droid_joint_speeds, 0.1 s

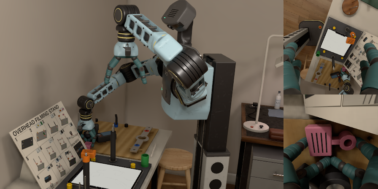R joints 61 52 -90 87 -108 67 -123, 474 -288 28, 0 0 -100, 94 -33 0, 72, tips 19 -43 131, 19 46 131, -19 6 124, -19 -6 124. L joints 153 61 -107 115 -45 111 59, 312 235 512, 0 0 -100, 100 0 0, 112, tips 19 66 131, 19 -66 131, -19 -66 131, -19 66 131. Torso joints 739. Base. Camera 400 1413 820, -12 -95 -29, -99 11 4

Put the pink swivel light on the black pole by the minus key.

[0.15, 0.16, 0.08, 0.28, 0.07, 0.24, 0.23, 0.49, 0.001, 0.032, -0.023, 0.000, -0.001, -0.010, 0.000, 0.050, 0.059, 0.000, -0.043, 0.059, 0.00, 0.00, 0.00, 0.01, 0.00, 0.00, 0.00, 0.00, 0.000, 0.000, 0.000, 0.000, 0.000, 0.000, 0.000, 0.000, 0.000, 0.000, 0.000, 0.000, 0.000, 0.000, 0.000, 0.00]
